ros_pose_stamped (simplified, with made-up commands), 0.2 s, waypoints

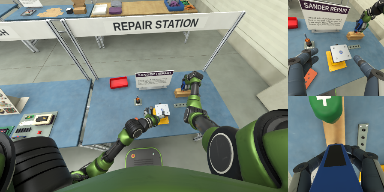R 678 -434 138, 0 0 -100, -100 -3 0, 35, tips 0 -26 144, 12 26 146, -12 26 146. L 379 -102 290, 71 -32 -62, -29 -95 15, 90, tips 0 54 145, 12 -53 147, -12 -53 147. Base. Head -4 58. Camera 102 -6 944, 53 -4 -85, -7 -100 0
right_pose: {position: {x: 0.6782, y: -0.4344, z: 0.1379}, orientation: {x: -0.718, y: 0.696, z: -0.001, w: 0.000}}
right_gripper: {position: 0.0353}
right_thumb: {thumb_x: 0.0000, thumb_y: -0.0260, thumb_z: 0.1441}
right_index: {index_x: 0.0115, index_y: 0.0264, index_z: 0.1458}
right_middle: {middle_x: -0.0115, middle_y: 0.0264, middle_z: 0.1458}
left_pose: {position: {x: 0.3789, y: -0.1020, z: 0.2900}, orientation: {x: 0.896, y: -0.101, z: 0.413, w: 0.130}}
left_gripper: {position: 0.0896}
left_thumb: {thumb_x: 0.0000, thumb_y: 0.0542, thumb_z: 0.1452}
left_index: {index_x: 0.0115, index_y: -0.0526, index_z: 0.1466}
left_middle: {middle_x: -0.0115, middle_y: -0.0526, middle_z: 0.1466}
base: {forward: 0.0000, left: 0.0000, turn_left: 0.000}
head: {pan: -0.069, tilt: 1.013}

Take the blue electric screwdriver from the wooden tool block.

right_pose: {position: {x: 0.6776, y: -0.4351, z: 0.1515}, orientation: {x: -0.719, y: 0.695, z: 0.001, w: -0.001}}
right_gripper: {position: 0.0200}
right_thumb: {thumb_x: 0.0000, thumb_y: 0.0143, thumb_z: 0.1210}
right_index: {index_x: 0.0115, index_y: -0.0076, index_z: 0.1318}
right_middle: {middle_x: -0.0115, middle_y: -0.0066, middle_z: 0.1318}
left_pose: {position: {x: 0.3828, y: -0.1346, z: 0.3099}, orientation: {x: 0.835, y: -0.189, z: 0.492, w: 0.160}}
left_gripper: {position: 0.0903}
left_thumb: {thumb_x: 0.0000, thumb_y: 0.0545, thumb_z: 0.1452}
left_index: {index_x: 0.0115, index_y: -0.0530, index_z: 0.1466}
left_middle: {middle_x: -0.0115, middle_y: -0.0530, middle_z: 0.1465}
base: {forward: 0.0000, left: 0.0001, turn_left: 0.000}
head: {pan: -0.070, tilt: 1.013}
